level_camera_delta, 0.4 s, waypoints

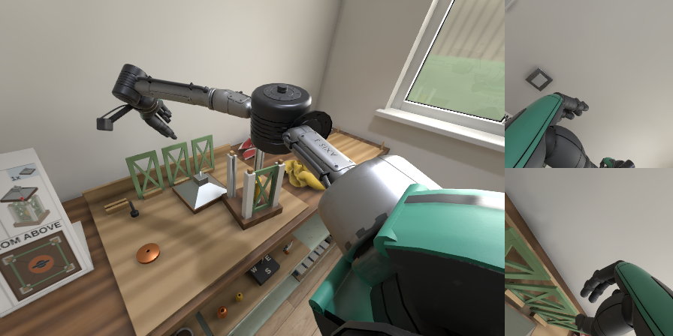R -242 285 590, 45 82 35, -67 6 74, 23, tips 15 27 125, 24 66 126, 6 66 125, -10 40 66, -22 39 60. L -503 -2 9, 55 -2 83, 83 8 -55, 96, tips 15 12 123, 21 -106 124, 4 -106 125, -13 -107 122, -28 -104 102. Base. Head -44 30. Camera 498, 4 56 83, 100 -7 0

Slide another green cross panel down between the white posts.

R504549507502498500499t500500500i499500499m500499500r500500499l501500500 L501499500500500500500 B500500500 E501500
